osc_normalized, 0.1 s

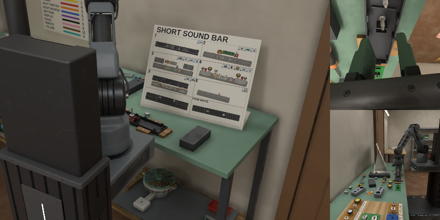R 415 284 89, -2 14 -99, -99 -13 0, 33. Base. Camera -670 -526 695, 81 37 -46, 43 -90 4

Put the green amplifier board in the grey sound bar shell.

[0.022, 0.148, -0.009, 0.037, 0.013, -0.046, 0.31, 0.000, 0.000, 0.000]
